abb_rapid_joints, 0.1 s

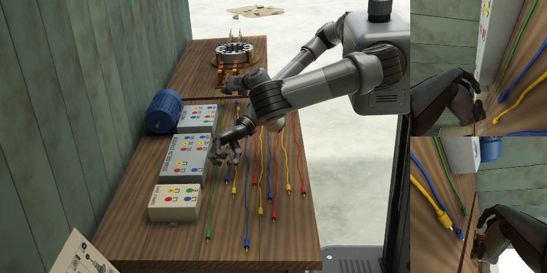R joints 10 72 -46 111 -11 -79 60, 521 -467 49, 4 -76 -65, 97 -13 21, 12, tips 17 26 108, 26 66 109, 6 44 75, -13 41 67. L joints 79 36 -109 110 35 -115 96, 517 147 60, 3 76 -65, -97 -14 -21, 5, tips 18 -31 106, 25 -62 107, 6 -44 74, -13 -40 66. Torso joints 650. Base. Camera 358 1354 814, 15 -87 -47, -99 -12 -10
T_ROB_R: MoveAbsJ [10.2,72.4,-46.4,111.0,-11.4,-78.7,59.8], vmax, fine, tool0;
T_ROB_R: g_MoveTo 12.3;
T_ROB_R: Set_thumb [17.5,26.3,107.8];
T_ROB_R: Set_index [25.7,66.4,108.8];
T_ROB_R: Set_middle [5.6,43.8,75.0];
T_ROB_R: Set_ring [-13.1,40.8,66.9];
T_ROB_L: MoveAbsJ [78.5,35.9,-108.8,110.3,34.8,-114.7,96.4], vmax, fine, tool0;
T_ROB_L: g_MoveTo 5.0;
T_ROB_L: Set_thumb [17.8,-31.3,106.3];
T_ROB_L: Set_index [25.3,-61.5,107.5];
T_ROB_L: Set_middle [5.6,-44.1,74.2];
T_ROB_L: Set_ring [-13.1,-40.0,66.1];
Set_torso [650.1];
Set_base [0.0,0.0,0.0];

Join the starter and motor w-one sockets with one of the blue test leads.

T_ROB_R: MoveAbsJ [10.3,71.6,-47.0,110.0,-12.3,-78.4,60.2], vmax, fine, tool0;
T_ROB_R: g_MoveTo 12.5;
T_ROB_R: Set_thumb [17.4,26.4,107.8];
T_ROB_R: Set_index [25.7,66.7,108.7];
T_ROB_R: Set_middle [5.6,43.8,75.5];
T_ROB_R: Set_ring [-13.2,39.8,66.9];
T_ROB_L: MoveAbsJ [79.4,35.3,-110.1,110.0,35.8,-114.1,97.4], vmax, fine, tool0;
T_ROB_L: g_MoveTo 10.1;
T_ROB_L: Set_thumb [17.4,-28.2,107.5];
T_ROB_L: Set_index [25.5,-64.8,108.6];
T_ROB_L: Set_middle [5.6,-44.6,74.9];
T_ROB_L: Set_ring [-13.2,-39.7,66.8];
